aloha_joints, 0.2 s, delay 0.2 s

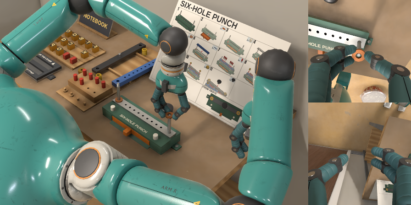R joints 152 112 -93 111 -66 112 109, 381 -413 213, 0 0 -100, -25 97 0, 40, tips 0 -29 146, 12 28 146, -12 28 146. L joints 148 28 -93 86 -60 80 7, 431 -108 117, 0 1 -100, 23 -97 -1, 15, tips 0 17 146, 12 -14 146, -12 -17 147. Torso joints 349. Base. Camera -252 -721 909, 55 54 -64, 71 -71 1
[2.580, 0.489, -1.616, 1.499, -1.043, 1.403, 0.124, 0.12, 0.000, 0.017, 0.146, 0.012, -0.014, 0.146, -0.012, -0.017, 0.147, 2.660, 1.958, -1.618, 1.942, -1.154, 1.958, 1.904, 0.32, 0.000, -0.029, 0.146, 0.012, 0.028, 0.146, -0.012, 0.028, 0.146, 0.349, 0.000, 0.000, 0.000]

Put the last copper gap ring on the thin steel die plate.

[2.567, 0.486, -1.623, 1.509, -1.056, 1.386, 0.131, 0.00, 0.000, 0.011, 0.144, 0.012, -0.008, 0.144, -0.012, -0.013, 0.146, 2.660, 1.958, -1.618, 1.942, -1.154, 1.958, 1.903, 0.32, 0.000, -0.029, 0.146, 0.012, 0.028, 0.147, -0.012, 0.028, 0.147, 0.349, 0.000, 0.000, 0.000]
